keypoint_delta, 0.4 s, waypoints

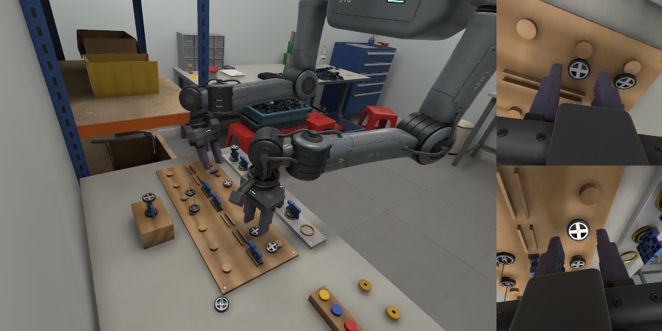R -74 441 698, 31 93 -20, 67 -6 74, 40. L 61 447 450, 0 100 1, 67 0 -74, 40. Base. Camera 481, 5 53 84, 100 -9 0

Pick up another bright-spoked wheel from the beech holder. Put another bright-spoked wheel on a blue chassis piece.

R505517496502499500502499501 L500517501501500499501501499 B500500500
